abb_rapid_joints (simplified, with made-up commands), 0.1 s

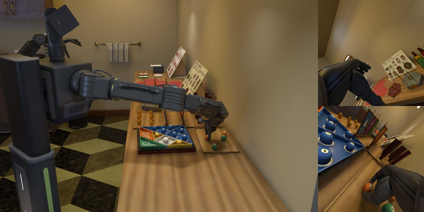R joints 78 59 -103 57 140 -48 -74, 578 -417 24, 4 4 -100, 67 74 5, 12, tips 13 22 104, 12 56 105, 5 37 60, -8 34 53, -18 33 48. L joints 141 114 -98 119 106 -58 -11, 397 430 397, 61 -22 -76, -72 26 -64, 81, tips 13 10 103, 18 -89 104, 3 -90 105, -11 -90 102, -24 -88 86. Torso joints 686. Base. Camera -541 -1108 606, 70 64 -31, 67 -74 0
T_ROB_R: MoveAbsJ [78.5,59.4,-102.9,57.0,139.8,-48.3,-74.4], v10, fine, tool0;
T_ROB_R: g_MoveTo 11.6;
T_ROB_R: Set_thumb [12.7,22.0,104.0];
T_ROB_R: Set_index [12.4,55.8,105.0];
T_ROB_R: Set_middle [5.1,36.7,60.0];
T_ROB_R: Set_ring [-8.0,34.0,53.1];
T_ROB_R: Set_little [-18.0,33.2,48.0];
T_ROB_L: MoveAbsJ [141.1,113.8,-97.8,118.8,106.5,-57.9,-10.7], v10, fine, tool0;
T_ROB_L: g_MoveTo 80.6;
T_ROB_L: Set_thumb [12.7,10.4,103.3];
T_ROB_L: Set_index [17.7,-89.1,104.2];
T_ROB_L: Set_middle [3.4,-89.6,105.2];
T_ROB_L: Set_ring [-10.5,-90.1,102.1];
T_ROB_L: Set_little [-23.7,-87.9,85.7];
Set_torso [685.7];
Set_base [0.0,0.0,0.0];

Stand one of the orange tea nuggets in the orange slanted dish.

T_ROB_R: MoveAbsJ [81.2,61.0,-103.2,59.5,137.7,-49.2,-71.5], v150, fine, tool0;
T_ROB_R: g_MoveTo 0.0;
T_ROB_R: Set_thumb [13.5,31.8,101.5];
T_ROB_R: Set_index [14.7,45.7,103.0];
T_ROB_R: Set_middle [5.1,36.7,56.9];
T_ROB_R: Set_ring [-8.0,34.0,51.1];
T_ROB_R: Set_little [-17.0,33.3,46.0];
Set_base [0.0,-0.1,0.0];
